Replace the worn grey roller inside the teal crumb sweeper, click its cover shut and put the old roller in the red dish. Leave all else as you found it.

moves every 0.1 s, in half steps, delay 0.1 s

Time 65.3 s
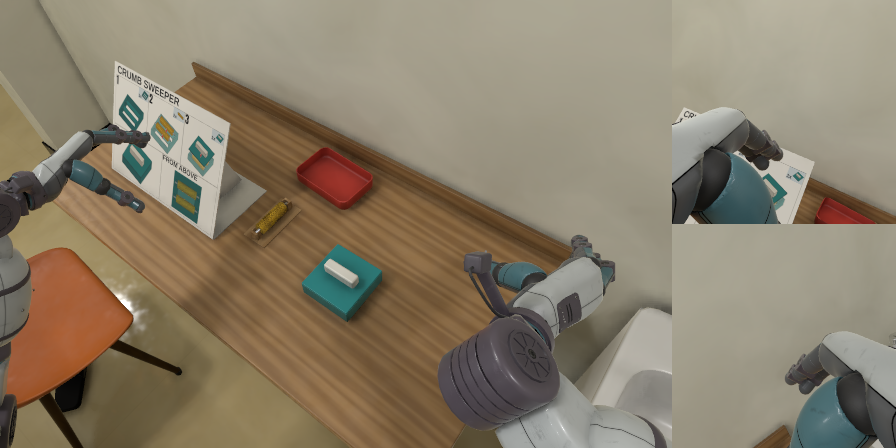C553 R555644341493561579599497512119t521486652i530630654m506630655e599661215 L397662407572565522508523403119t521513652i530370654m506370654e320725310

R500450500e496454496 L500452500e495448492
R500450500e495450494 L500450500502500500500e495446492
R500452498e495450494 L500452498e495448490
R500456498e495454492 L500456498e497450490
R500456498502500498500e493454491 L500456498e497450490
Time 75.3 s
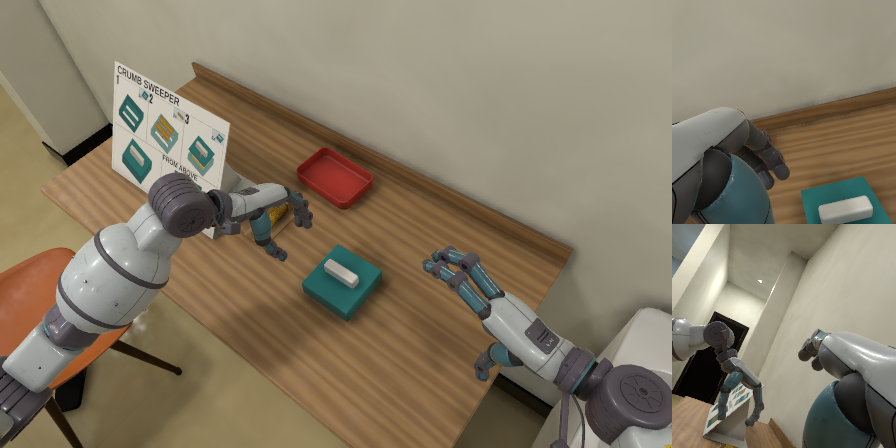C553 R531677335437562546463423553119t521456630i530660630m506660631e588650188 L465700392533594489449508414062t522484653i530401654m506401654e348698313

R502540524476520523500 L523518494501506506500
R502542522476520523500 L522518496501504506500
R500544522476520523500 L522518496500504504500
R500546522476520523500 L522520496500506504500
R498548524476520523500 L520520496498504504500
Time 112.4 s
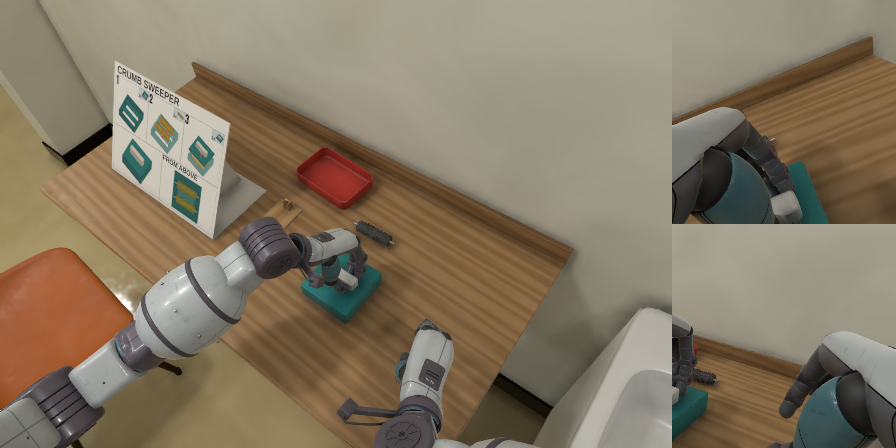C553 R519713339491584554556459572016t522533653i523583655m508555593e591625231 L492728383518598489439502421019t522463653i530425654m506423654e371703311

hold
hold
L498534498
L498522498e494502501
L500512500
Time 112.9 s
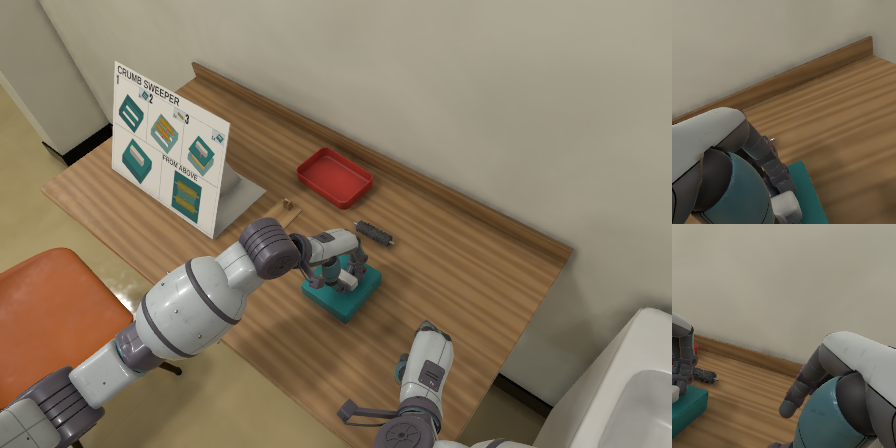C553 R519714339491584554556460573016t522533653i523583655m508555593e591625231 L492728383518598489439503421019t521464653i530425654m506424653e371703311

R503496506 L500502498
L498500498
hold
hold
hold
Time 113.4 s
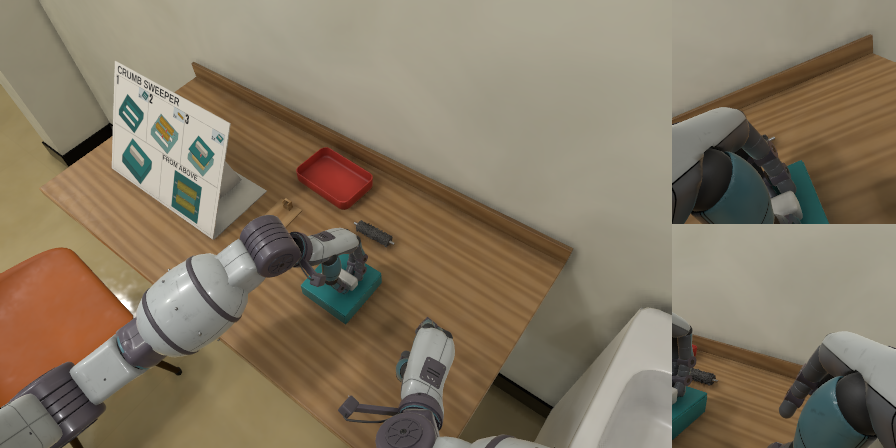C553 R520713340491584554556460573016t522533653i523583655m508555593e592625231 L492727383517598488439501421019t521464653i530425655m506424654e370703312

L500502500t501488497i500508497m500504498
L500500500t500496499i500503499m500502499
Lt500501500i500499500m500499500
L500496500
L500484500i500499500m500499500
L500468500t500500499i500499500m500499500
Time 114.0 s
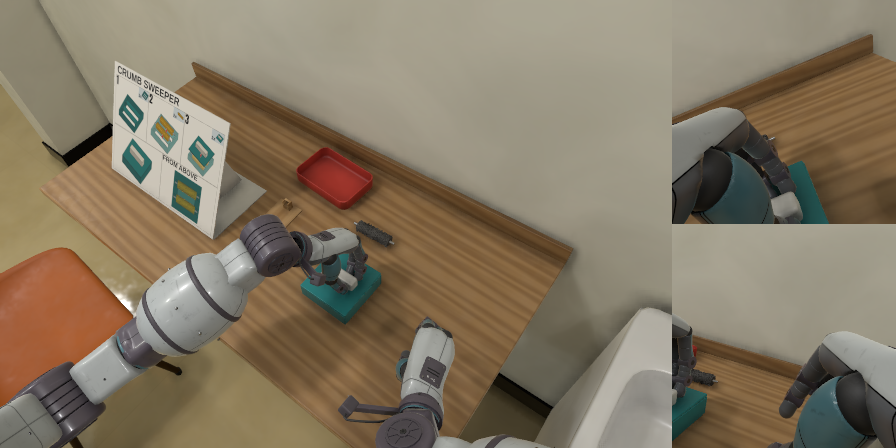C553 R520713340491584554556459572016t522533653i523583655m508555593e591625231 L492727383517598488439501421023t521466653i530424655m505423654e370703312

L503452508500500498500t500502500i500497500m500497500
L506446521501500494500t500506500i500492500m500492500
L513458551505502487500t500509500i500489500m500490500
L520480580506502481500t500506500
L526494598508502477500t500502500
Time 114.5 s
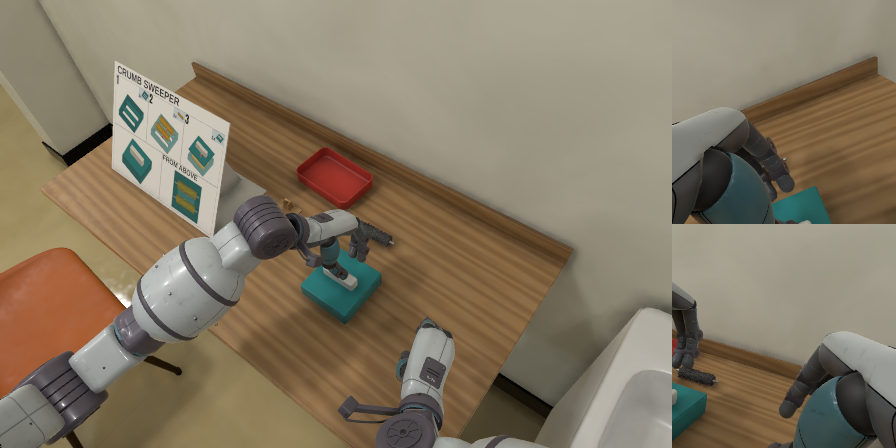C553 R520713340491584554556459572016t522533653i523583655m508555593e591625231 L493716388522597490439505421035t521471653i530416655m505416654e372699316

L528500600510502477500
L528502600510502475500
L526510596510502477500
L520534576508502481500
L515554551507500487500
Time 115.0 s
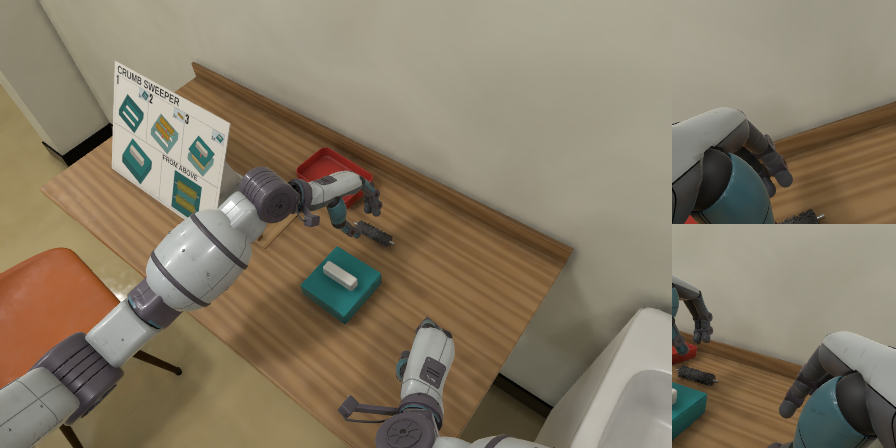C553 R520713340491584554556460572016t522533653i523583655m508555593e591625231 L501715414540591495440523424041t521473653i530412655m505412654e380694322

L507556525
L501540508504498496500
L500522498502500498500
hold
hold
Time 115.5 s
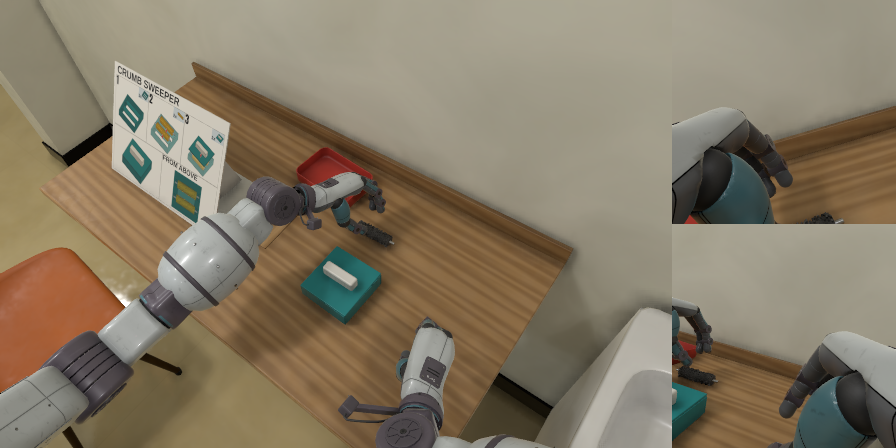C553 R520713340491584554556460573016t522533653i523583655m508555593e591625231 L503725421546589498441529425041t521473653i530412655m505412654e384694321

hold
hold
hold
L502512500500498500500
L504526500500496500500
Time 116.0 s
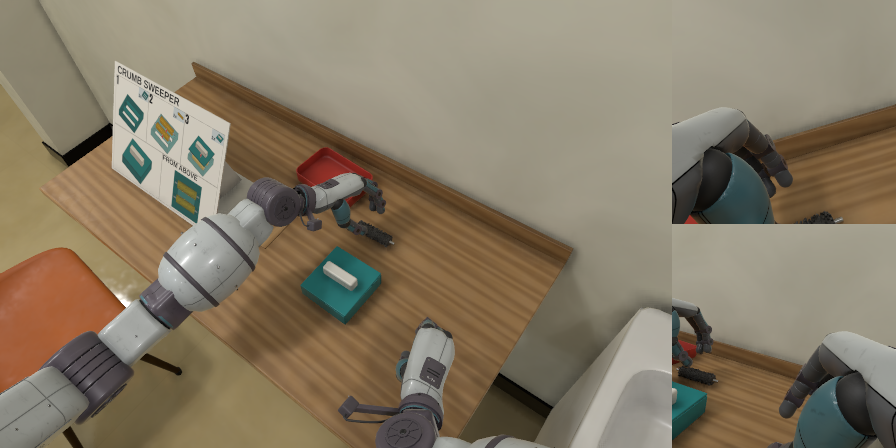C553 R520713340491584554556460573016t522533653i523583655m508555593e591625231 L503725421546589498441529425041t521473653i530412655m505412654e384694321

L504538500500496500500
L502536502500496500500
L500532502
L500530500
L500526498
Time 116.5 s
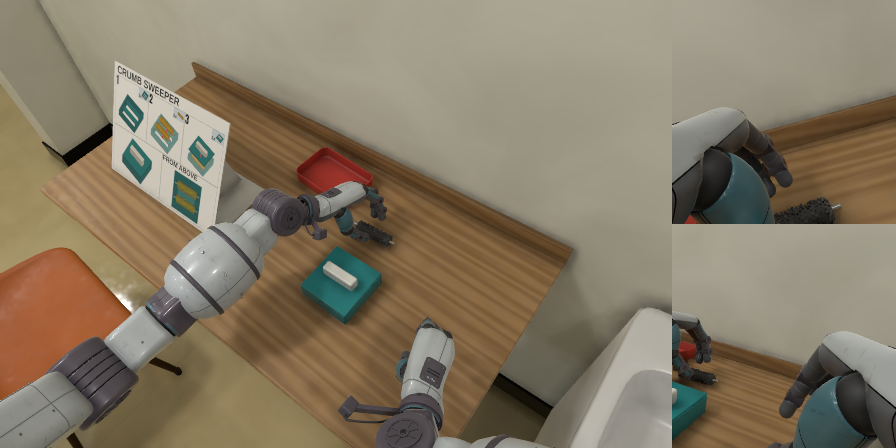C553 R520713340491584554556460573016t522533653i523583655m508555593e591625231 L504733421546589499443529423041t521473653i530412655m505412654e386696319

L500522498
hold
hold
hold
hold
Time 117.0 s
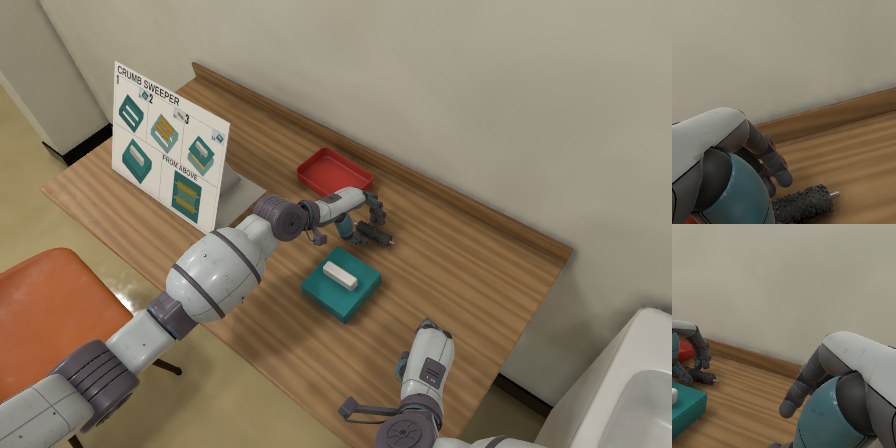C553 R520713340491584554556460573016t522533653i523583655m508555593e591625231 L504736421546589499443529423040t522472653i530412655m505412654e386696319

Lt500499500i500502500m500502500
L500502500t500495500i500505500m500505500
hold
Li500505500m500505500
Lt499497500i500505500m500505500
L500500500t499497500i500505500m500505500
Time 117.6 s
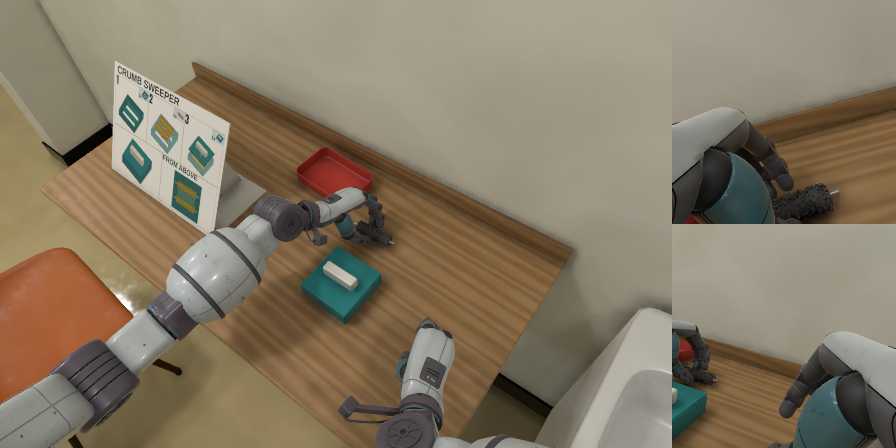C553 R520713340491584554556460573016t522533653i523583655m508555593e591625231 L504737421546589499443529423030t522467653i530417655m505417654e386696319

Lt499497500i500505500m500505500
Lt500502500i500505500m501500500
L500502500t500499500i500501500m500501500
L500500500t500493499i499503499m500503499
L500486500t501485497i499506498m500505498
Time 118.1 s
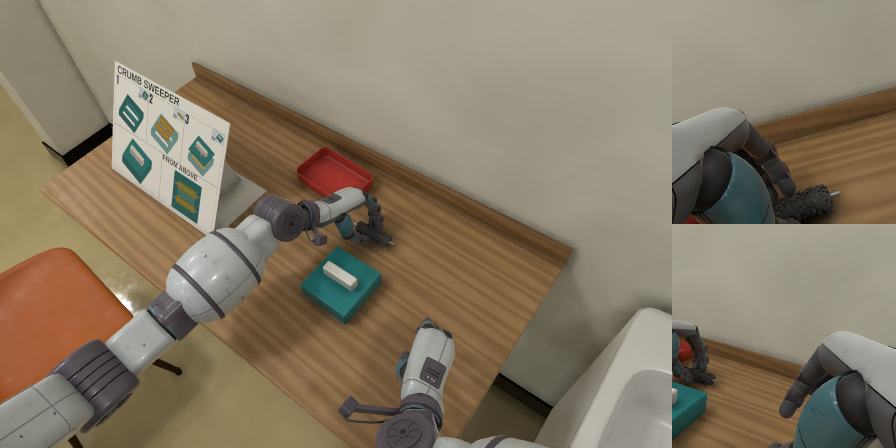C553 R520713340491584554556460573016t522533653i523583655m508555593e591625231 L504736421546589499443529423026t522467653i530422655m506420655e386696319

L500468500t501482495i499510496m501506497
L498444502500496500500i500510497
L495432507498492500500t501483496i500511497m500508498
L481426528496482500500t501484496
L467428552496472500500m500508498e496484517
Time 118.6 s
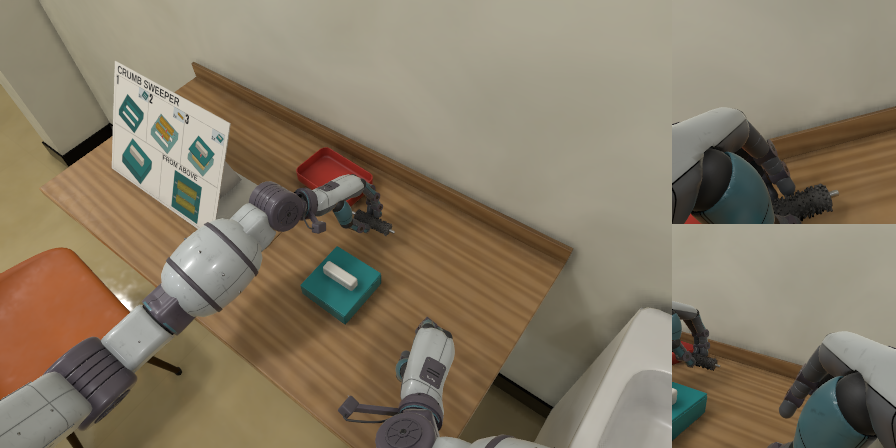C553 R520713340491584554556460573016t522533653i523583655m508555593e591625231 L503724422546589500447528420022t522464653i530423655m506421655e385696320

L457444571494466501500e489468531
L454464583492462501500e499464534
L459488593490462503500
L465512590490464505500
L461514590490464505500
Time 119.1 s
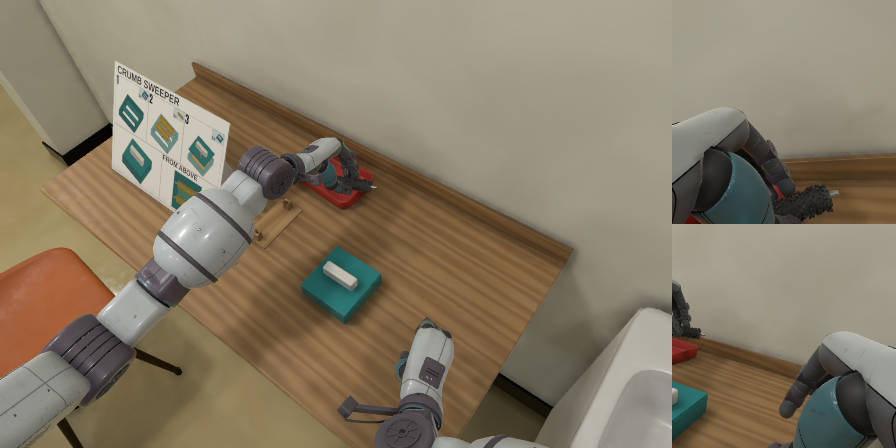C553 R519713340491584554556460573016t522533653i523583655m508555593e591625231 L492715443544590508474521406022t522465653i530423655m506421655e386688327

L450510585488464505500
L445508574488468505500
L446512558490472505500
L461520536492482503500
L482526518494490503500
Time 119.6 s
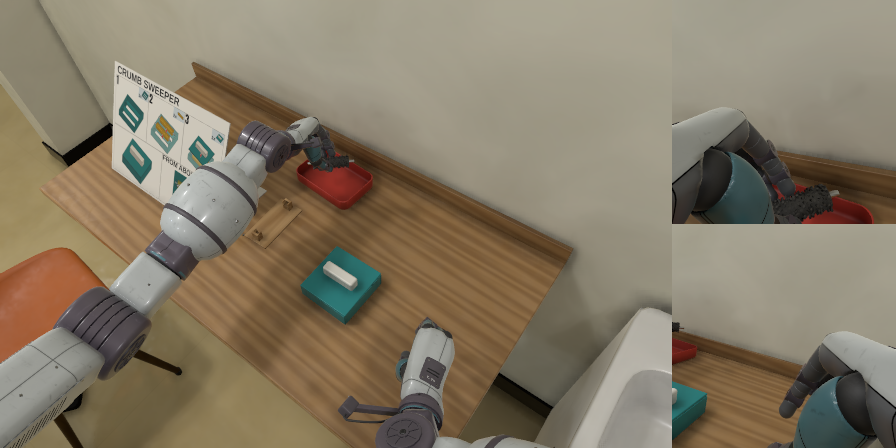C553 R520713340491584554556460573016t522533653i523583655m508555593e591625231 L478717462538592510501510401022t522465653i530423655m506421655e395678333

L496520504
L500508500
hold
hold
L504512502
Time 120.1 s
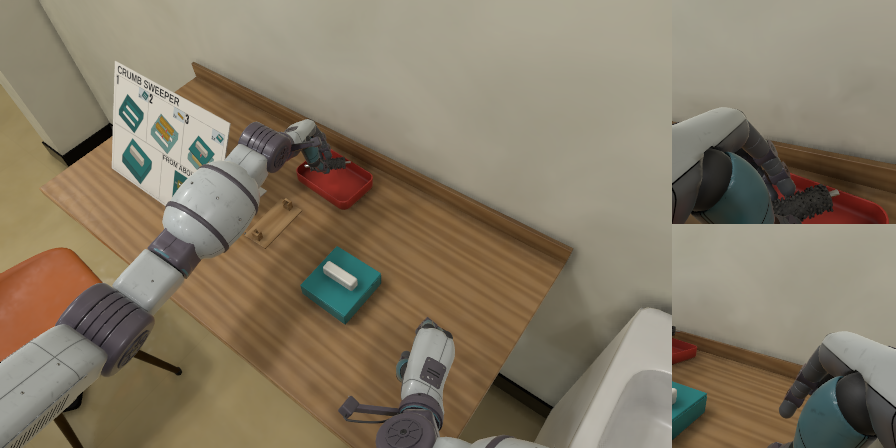C553 R520713340491584554556460573016t522533653i523583655m508555593e591625231 L477721464537592509504509400022t522465653i530423655m506421655e397677334

L510526503t500483495
L512536503
L510536503
L506532501
L500528500
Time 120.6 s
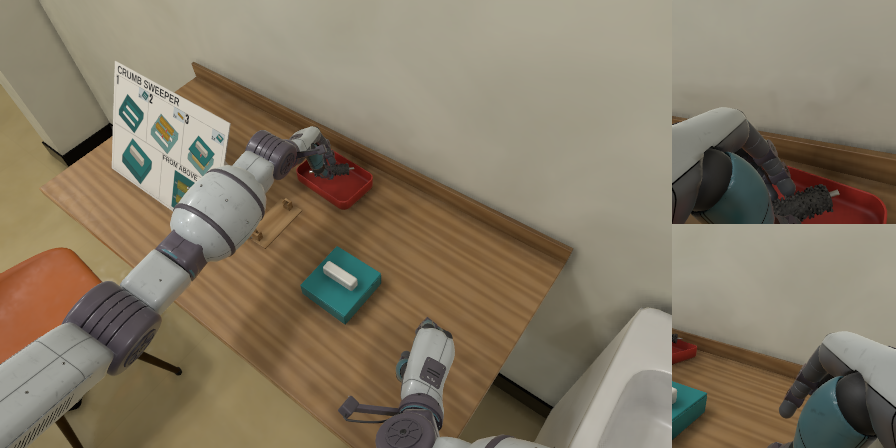C553 R520713340491584554556460573016t522533653i523583655m508555593e591625231 L479728464537592509504508400022t522465653i530423655m506421655e400676334

L498526500
L498526500
L500522500
L500520500
L502512500
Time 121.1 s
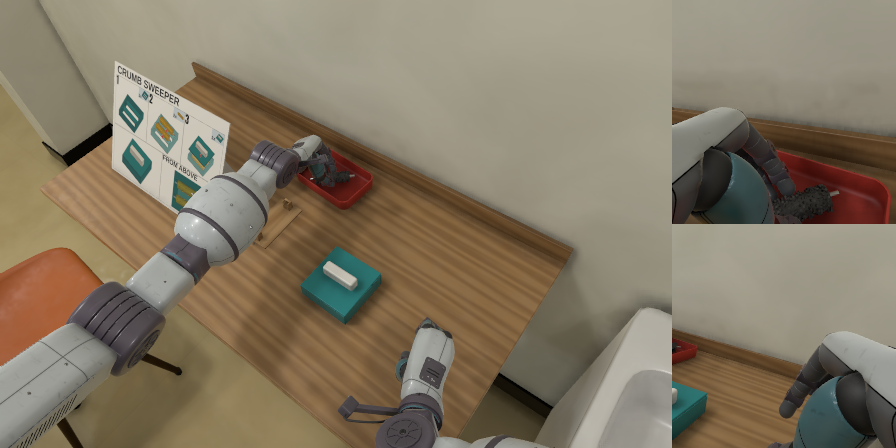C553 R520713340491584554556460573016t522533653i523583655m508555593e591625231 L479734464537592509504509400022t522465653i530423655m506421655e402675334

hold
L500502498
hold
Lt500487497i500507498m500506498
L500500500t500496499i500503499m500502499
Lt500501500i500499500m500499500
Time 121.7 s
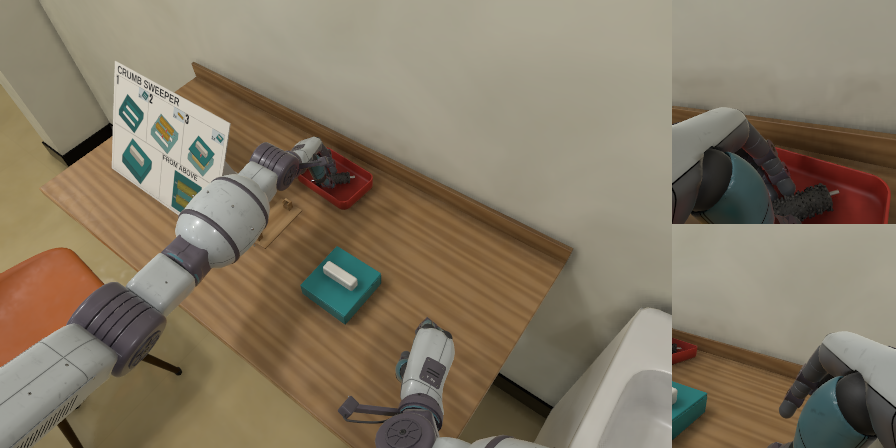C553 R520713340491584554556460573016t522533653i523583655m508555593e591625231 L479735464537592510504509400022t522465653i530423655m505421655e402675334

L500498500
L500496500t500501500i500499500m500499500
L500486502500502500500i500499500m500499500
L500472502t500503500i500497500m500497500
L500456500t500504500i500493500m500494500
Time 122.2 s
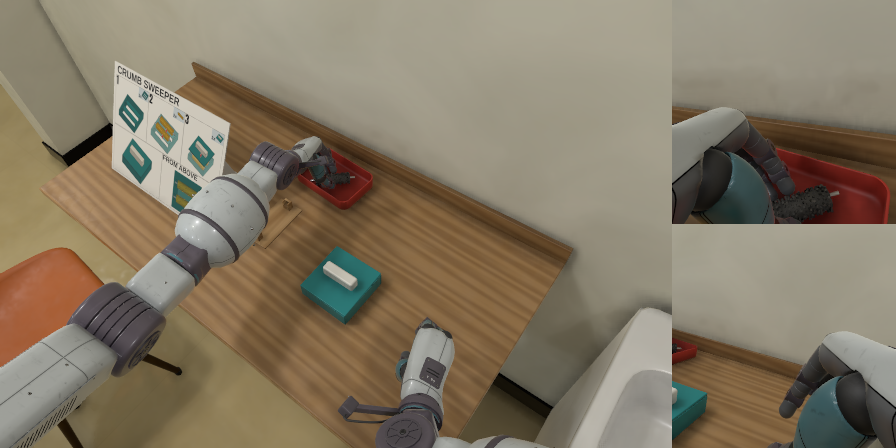C553 R520713340491584554556460573016t522533653i523583655m508555593e591625231 L479734464537592509503509400026t522467653i530421655m505419655e402676334

L500446496t500503500i500494500m500496499e481500506
L497438488t500501500
L494432477
L492436457498500500500
L486438445
